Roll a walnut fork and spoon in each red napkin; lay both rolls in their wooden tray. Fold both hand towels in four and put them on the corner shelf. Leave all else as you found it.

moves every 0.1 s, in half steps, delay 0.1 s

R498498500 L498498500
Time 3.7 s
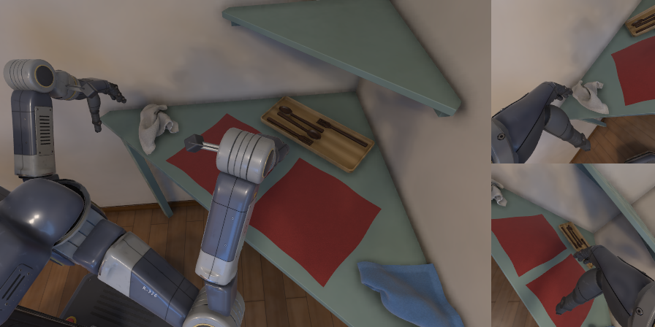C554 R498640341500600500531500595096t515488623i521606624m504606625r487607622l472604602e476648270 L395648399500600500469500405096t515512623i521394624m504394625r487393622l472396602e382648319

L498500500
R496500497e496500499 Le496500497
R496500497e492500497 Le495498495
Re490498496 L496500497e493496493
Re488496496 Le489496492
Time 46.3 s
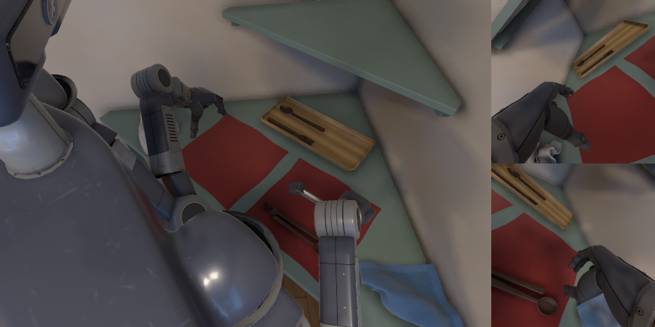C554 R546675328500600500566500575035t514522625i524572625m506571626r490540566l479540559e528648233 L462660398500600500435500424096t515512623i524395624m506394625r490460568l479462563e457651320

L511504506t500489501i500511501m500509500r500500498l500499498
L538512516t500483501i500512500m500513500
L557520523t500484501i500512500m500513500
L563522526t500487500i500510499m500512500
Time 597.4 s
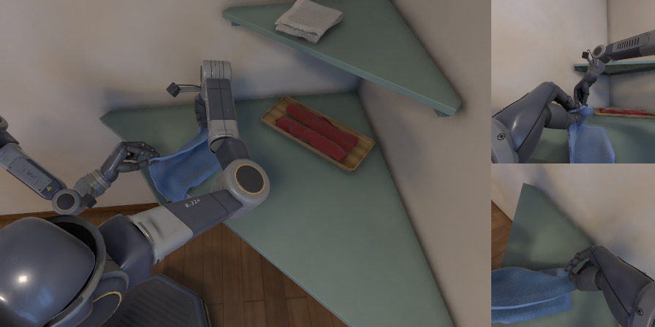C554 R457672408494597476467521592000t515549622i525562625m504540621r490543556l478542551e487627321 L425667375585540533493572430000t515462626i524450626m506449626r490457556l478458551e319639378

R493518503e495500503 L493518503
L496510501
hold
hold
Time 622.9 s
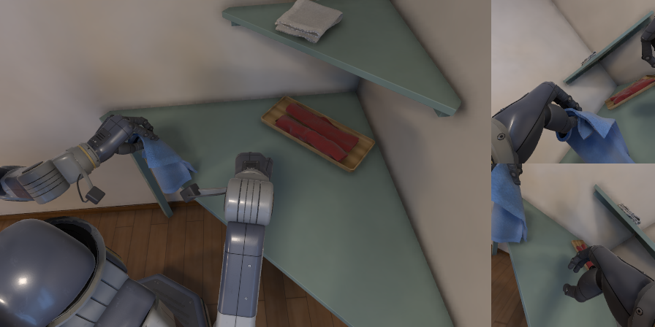C554 R490650339501599517503483598032t515523625i523570625m506570625r490540566l479539559e487648242 L433638367547569555455572448002t514467625i525451625m504450625r490458556l478458551e338666354

L486496486498500500500
L486496486498500502500
L484496483
L482498483
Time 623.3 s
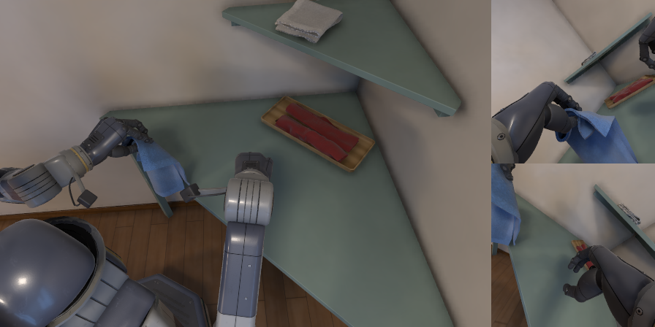C554 R490650339501599517503483598032t515523625i523570625m506570625r490540566l479539559e487648242 L430637364546570554454571447002t514467625i525451625m504450625r490458556l478458551e338667352

L482498483
L482498483
hold
L494500497
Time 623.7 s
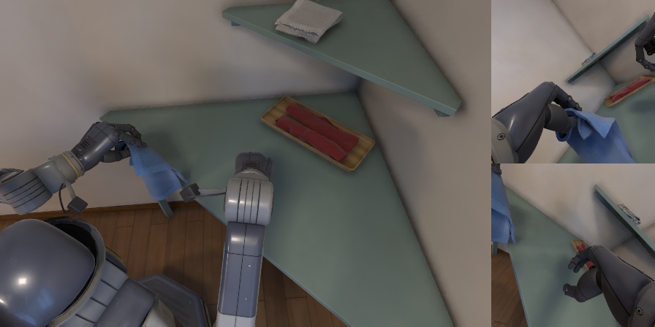C554 R490650339501599517503483598032t515523625i523570625m506570625r490540566l479539559e487648242 L427637361546570554454571447002t514467625i525451625m504450625r490458556l478458551e337667352

hold
hold
hold
hold
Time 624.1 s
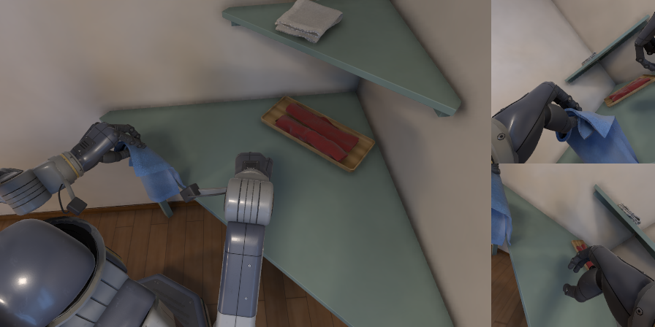C554 R490650339501599517503483598032t515523625i523570625m506570625r490540566l479539559e487648242 L427637361546570554454571447002t514467625i525451625m504450625r490458556l478458551e336667352

hold
L496500497
hold
hold
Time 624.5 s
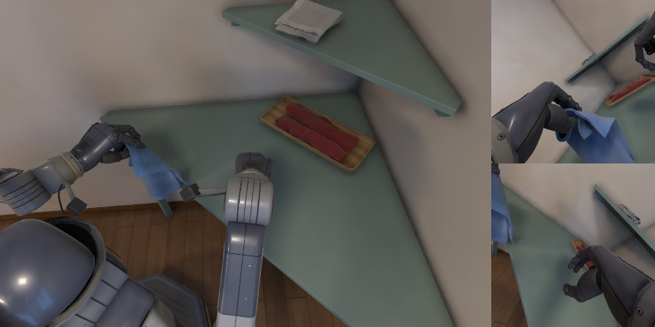C554 R490650339501599517503483598032t515523625i523570625m506570625r490540566l479539559e487648242 L427637360546570554454571447002t514467625i525451625m504450625r490458556l478458551e336667352

hold
hold
hold
hold
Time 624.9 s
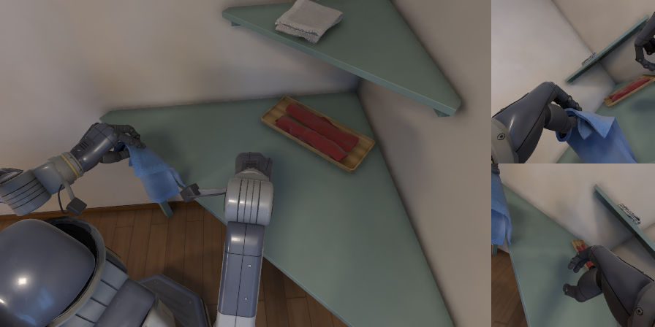C554 R490650339501599517503483598032t515523625i523570625m506570625r490540566l479539559e487648242 L427637360546570554454571447002t514467625i525451625m504450625r490458556l478458551e336667352

hold
hold
hold
hold
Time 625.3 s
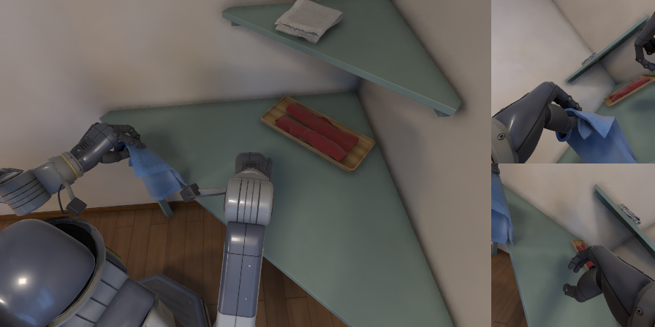C554 R490650339501599517503483598032t515523625i523570625m506570625r490540566l479539559e487648242 L427637360546570554454571447002t514467625i525451625m504450625r490458556l478458551e336667352

hold
hold
hold
hold
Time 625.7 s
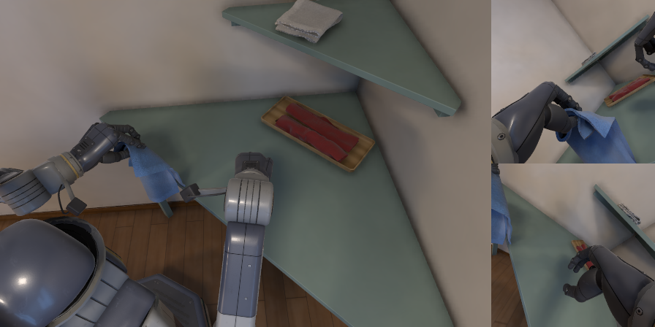C554 R490650339501599517503483598032t515523625i523570625m506570625r490540566l479539559e487648242 L427637360546570554454571447002t514467625i525451625m504450625r490458556l478458551e336667352

hold
hold
hold
hold
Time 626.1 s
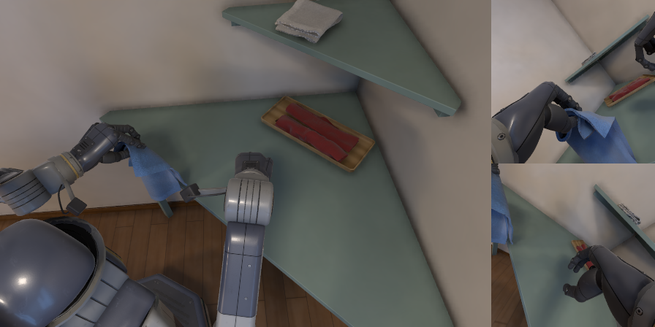C554 R490650339501599517503483598032t515523625i523570625m506570625r490540566l479539559e487648242 L427637360546570554454571447002t514467625i525451625m504450625r490458556l478458551e336667352

hold
hold
hold
hold
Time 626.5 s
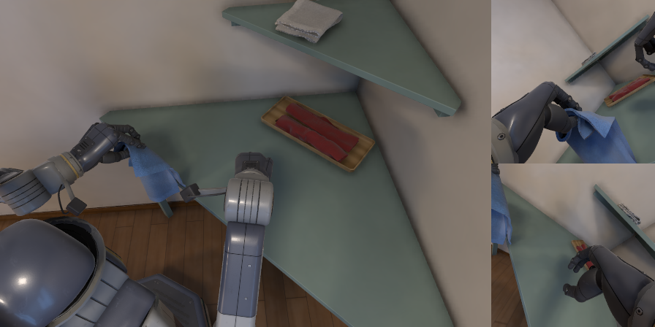C554 R490650339501599517503483598032t515523625i523570625m506570625r490540566l479539559e487648242 L427637360546570554454571447002t514467625i525451625m504450625r490458556l478458551e336667352

hold
hold
hold
hold
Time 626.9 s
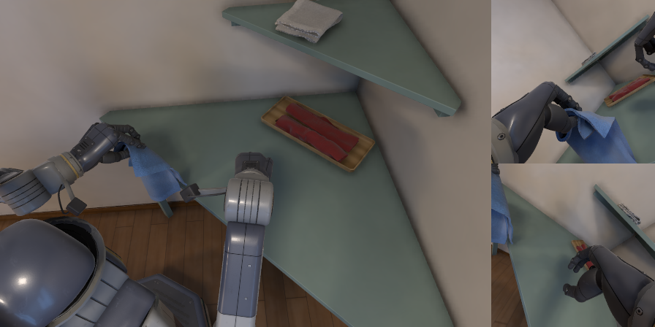C554 R490650339501599517503483598032t515523625i523570625m506570625r490540566l479539559e487648242 L427637360546570554454571447002t514467625i525451625m504450625r490458556l478458551e336667352

hold
hold
hold
hold
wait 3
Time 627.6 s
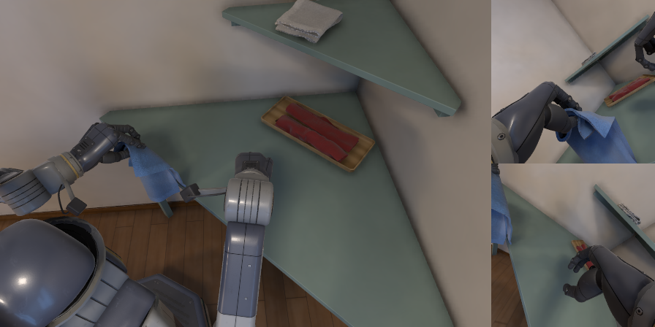C554 R490650339501599517503483598032t515523625i523570625m506570625r490540566l479539559e487648242 L427637360546570554454571447002t514467625i525451625m504450625r490458556l478458551e336667352

hold
hold
hold
hold
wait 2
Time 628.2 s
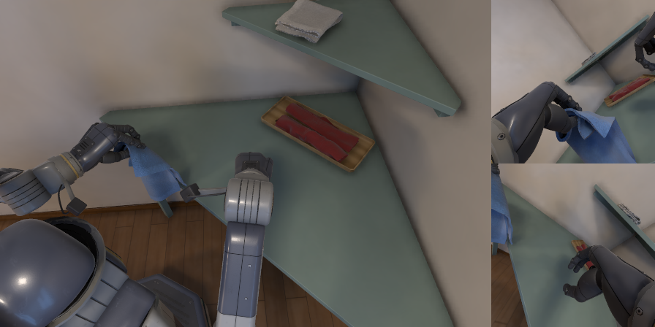C554 R490650339501599517503483598032t515523625i523570625m506570625r490540566l479539559e487648242 L427637360546570554454571447002t514467625i525451625m504450625r490458556l478458551e336667352

hold
hold
hold
hold
L495498495495504505500
